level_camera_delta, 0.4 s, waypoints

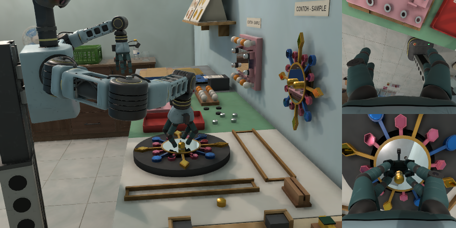R 11 426 1093, -8 97 21, 93 0 38, 33, tips 19 -24 131, 19 24 131, -19 24 131, -19 -25 131. L -244 261 1649, 0 100 0, 34 0 -94, 112, tips 19 66 131, 19 -66 131, -19 -66 131, -19 66 131. Base. Camera 488, -1 29 96, 100 4 0

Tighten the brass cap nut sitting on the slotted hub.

R493502497500452501487t500507500i500492500m500494500r500506500 L500500500500500500500
